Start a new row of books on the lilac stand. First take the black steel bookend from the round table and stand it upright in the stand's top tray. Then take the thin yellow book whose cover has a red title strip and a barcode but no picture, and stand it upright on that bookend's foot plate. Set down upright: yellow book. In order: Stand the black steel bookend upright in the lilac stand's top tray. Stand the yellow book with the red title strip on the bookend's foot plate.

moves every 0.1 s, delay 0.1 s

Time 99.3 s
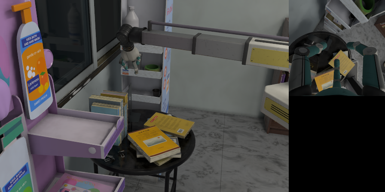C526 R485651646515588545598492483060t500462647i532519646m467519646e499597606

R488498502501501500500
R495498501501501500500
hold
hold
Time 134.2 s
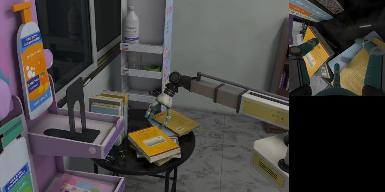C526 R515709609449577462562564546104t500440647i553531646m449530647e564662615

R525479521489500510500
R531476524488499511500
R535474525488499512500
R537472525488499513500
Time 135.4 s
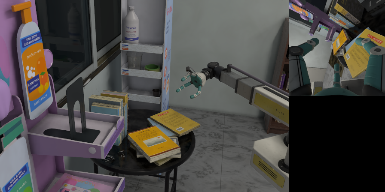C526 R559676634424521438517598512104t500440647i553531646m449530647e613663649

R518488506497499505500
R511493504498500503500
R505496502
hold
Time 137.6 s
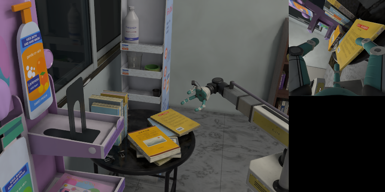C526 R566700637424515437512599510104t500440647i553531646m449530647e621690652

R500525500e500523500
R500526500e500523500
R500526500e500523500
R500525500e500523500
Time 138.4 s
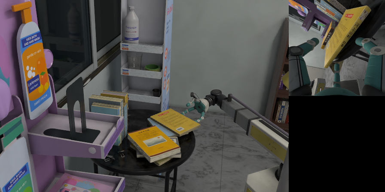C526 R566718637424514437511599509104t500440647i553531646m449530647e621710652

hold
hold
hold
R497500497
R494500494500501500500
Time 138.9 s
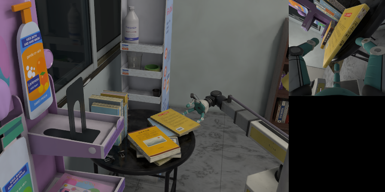C526 R566719637423514437511599509104t500440647i553531646m449530647e621711652

R489500490
R485500487500501500500
R482500486
R483500487
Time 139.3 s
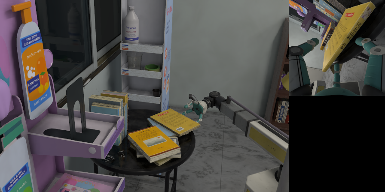C526 R562719633423514438511599508104t500440647i553531646m449530647e618711648

R485498488500500501500
R488495490499501502500
R493492494498501503500
R498491498497500503500
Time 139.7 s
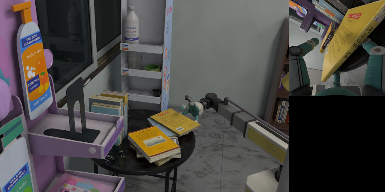C526 R556718628422512438510599508104t500440647i553531646m449530647e613711643

Ri499499501
hold
R500499500i499498501m499498500
Ri499497500
R500499500t500511500i495495500m504495500
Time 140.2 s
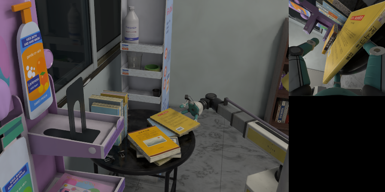C526 R555716628422509438507600505105t500440647i553532647m448531647e613711643

Rt500520500i492493499m506493499
Rt500512503i491492499m507491499
Rt500521498i491491499m508491499
Rt500526492i494493500
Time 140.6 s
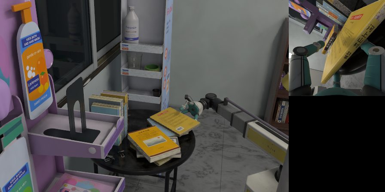C526 R555716628422509438507600505085t500456648i546526646m453526646e613711643

Rt500526492i498497501m503497501
Rt500523490i503502502m499502502
Rt500518492i506506501m496506501
Rt500516492i510509500m493509500
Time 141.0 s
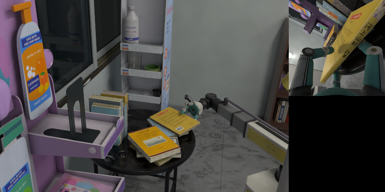C526 R555716628422509438507600505061t500486639i544525647m455525647e613711643

Rt500514493i512509498m489509499
Rt500513493i512506497m488506498
hold
hold
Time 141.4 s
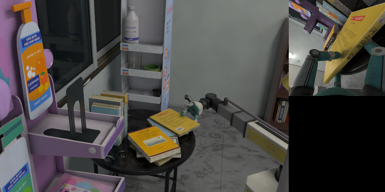C526 R555716628422508438507600505075t500504630i556535645m445536646e613711643

R500498500500500500500t500512492m509491501
R500495500t500510495i499499500m512490501e500495500
R500490500t500510497e500490500
R500484500t500510497i497497501m507491501e500484500
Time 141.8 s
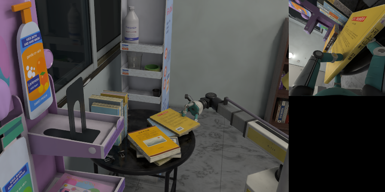C526 R555714628422508438506600505080t500510628i559538644m447536645e613710643

R500478500t500510496i498496501e501479500
R500473500t500510493i498494501m505490501e501476500
R500469500e501476500
R501469500e501476500
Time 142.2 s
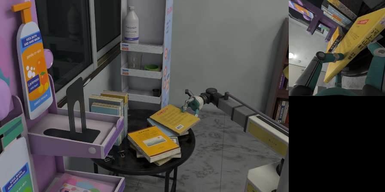C526 R555706628422508438506600505084t500512632i559543644m447539645e613702643

R501471500e501477500
R500472500e500477500
R500472500e500477500
R500472500e500477500
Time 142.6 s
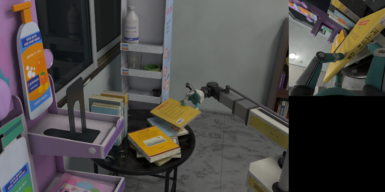C526 R555695628422507438506600504084t500512632i559543644m447539645e613692643

R500471500e500477500
R500472500e500477500
R500473500e500477500
R501472500e501477500
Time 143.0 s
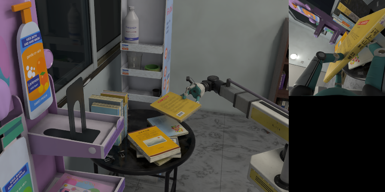C526 R555685628422507438506600504085t500512632i559543644m447539645e613682643

R500472500501500500500e501477500
R500471500e500477500
R500472499e500477500
R501472499500500499500e500477499
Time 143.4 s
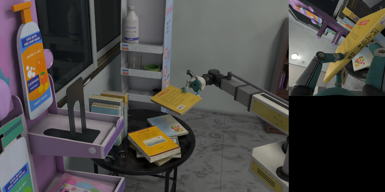C526 R555675628422507438505600505085t500512632i559543644m447539645e613672643

R500474500e500477500
R500477500e500477500
R500483500e500481500
R500489500e500489500
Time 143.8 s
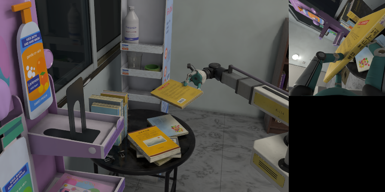C526 R555666628422508438507600505085t500512632i559543644m447539645e613662643

hold
hold
hold
hold
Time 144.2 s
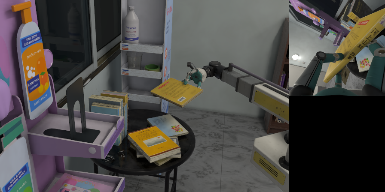C526 R555664628422508438507600505085t500512632i559543644m447539645e613659643

hold
R501496500
R501492500e501493500
R501486500e500487500
R500480500e500482500
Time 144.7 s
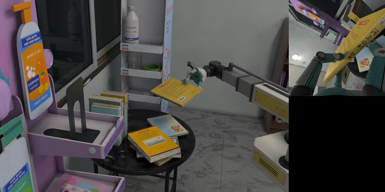C526 R555663628422508438507600505085t500512632i559543644m447539645e613658643

R500475500e500478500
R500470499e500476500
R500469499e500476499
R500471500e500476500
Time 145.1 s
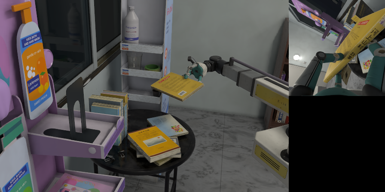C526 R555655628422508438506600505085t500512632i559543644m447539645e613650643

R500472500e500477500
R500472500e500477500
R501473500e500477500
R501472500e501477500
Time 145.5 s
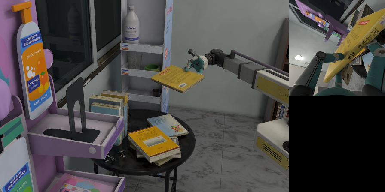C526 R555644628422507438505600504085t500512632i559543644m447539645e613640643

R500472500e500477500
R500473500e500477500
R500472500e500477500
R501471500e501477500
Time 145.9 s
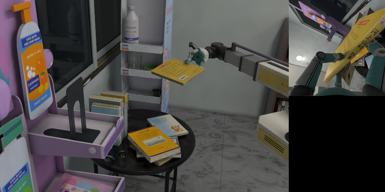C526 R555634628422507438506600504085t500512632i559543644m447539645e613630643

R500472500e500477500
R500473500e500477500
R500473500e500477500
R500473499e500477499
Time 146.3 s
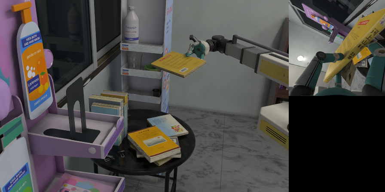C526 R555624628422507438506600504085t500512632i559543644m447539645e613620643

R500474500e500477499
R500478500e500477500
R501484500e500482500
R501491500e501491499
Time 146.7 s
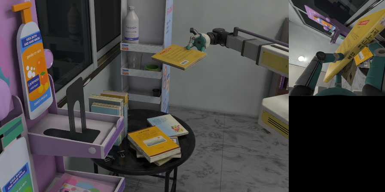C526 R555615628422508438506600505085t500512632i559543644m447539645e613610643

Re500497500
hold
hold
hold
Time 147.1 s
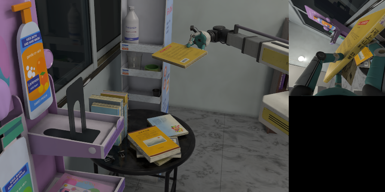C526 R555613628422508438507600505085t500512632i559543644m447539645e613608643

R497498498501499502500
R494498496502498503500
R488497493503497504500
R482497490505496506500
R475497486508494509500
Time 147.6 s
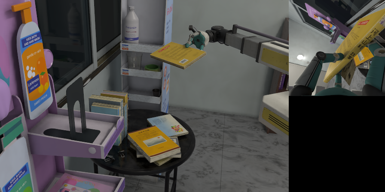C526 R553613626423508436504600508085t500512632i559543644m447539645e610608643

R469497482510492511500
R463496477511490513500
R458495472512489515500
R456495468512489517500
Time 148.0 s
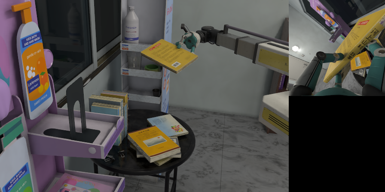C526 R541612619430507429488597521085t500512632i559543644m447539645e597608641

R457495467512489517500
R459495465511489518500
R459495464510489518500
R461495462510489518500
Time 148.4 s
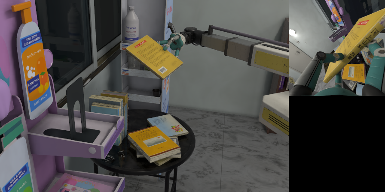C526 R523611605440505420462587533085t500512632i558543644m447539645e575608635

R462496460509489518500
R463496459508490518500
R464495458507490518500
R466495457507490519500
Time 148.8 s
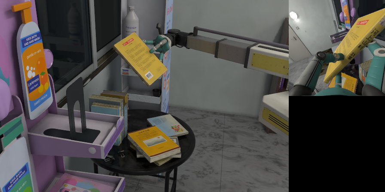C526 R507610589453503412438569536085t500513631i558543644m447539645e555608626

R468495456506490519500
R469495454505490519500
R470496453505491519500
R472496452504491519500
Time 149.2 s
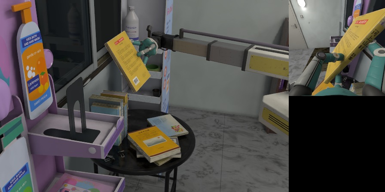C526 R494608571465501406417547531085t500513631i558542644m446539645e536608614

R473496452503491518500
R475495452503491518500
R477496452502492518500
R481496456501493516500
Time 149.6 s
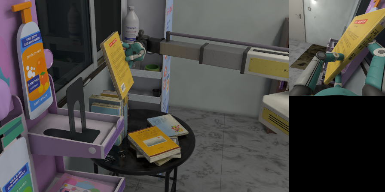C526 R483607551478499402405523521084t500513631i558542644m446539645e519608599

R484496462501494514500
R488497470500495511500
R492497476500496509500
R495497483500497506500
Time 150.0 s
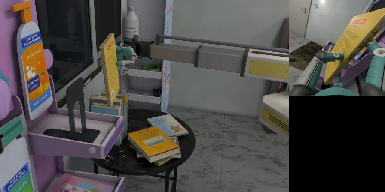C526 R476607535487498401401503513084t500513631i557542644m447538645e507608586

R497497490499498504500
R499498496
R500498499
hold
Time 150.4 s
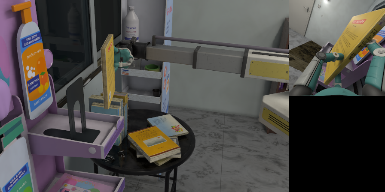C526 R475606530491497400400497509083t500513631i557541644m447538645e504608582

hold
hold
hold
R501498500
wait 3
R500498497499501500500
R498497493
R497496486498503501500
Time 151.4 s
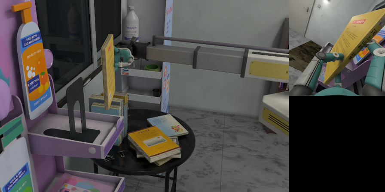C526 R475606529490497401401497510083t500513631i557541644m447537645e504608581

R495496480498504501500
R493496473498505501500
R490495467498506500500
R488495462497508500500
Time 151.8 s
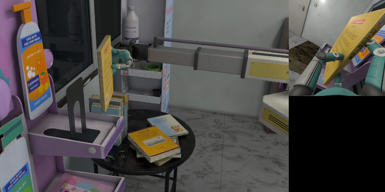C526 R472605522485496401401497515082t500512632i557541644m447537645e505608574

R488494459497508501500
R489495460498507501500
R489495462498505501500
R489496465498504500500
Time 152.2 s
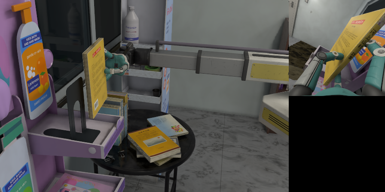C526 R467604506476494403403497525082t500512632i557541644m447537645e506608559

R489497467
R491498471499502500500
R493498477499501501500
R496497484
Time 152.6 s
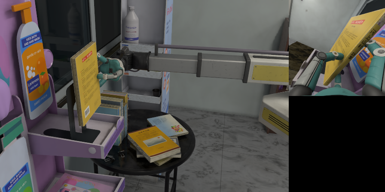C526 R462603492472493404404498529082t500512632i557541644m447537645e504608547

R497498490
R499498495
hold
hold
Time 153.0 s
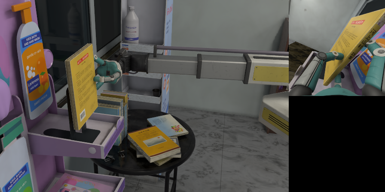C526 R461603487471492404404498529082t500512632i557541644m448537645e503608542

hold
hold
hold
hold
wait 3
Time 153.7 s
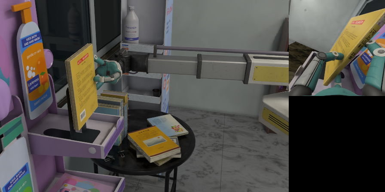C526 R461603487471492404404498529082t500512632i557541644m448537645e503608542

hold
hold
R501503500e500504500
R501511500e500513500
R500520500e500520500
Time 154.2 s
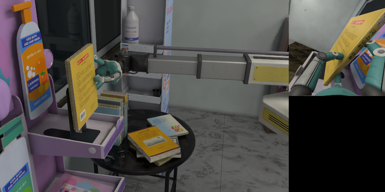C526 R461604487471492404404498529081t500512632i557541644m448537645e503608542

R500526500e499524500
R500527500e500524500
R501524500e500524500
R501518500e500522500
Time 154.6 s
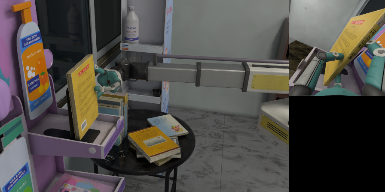C526 R461613487471494404404498529082t500512632i557541644m448537645e503617542

R501510500e500513500
R500502500e499504500
Re499499500
R500499500
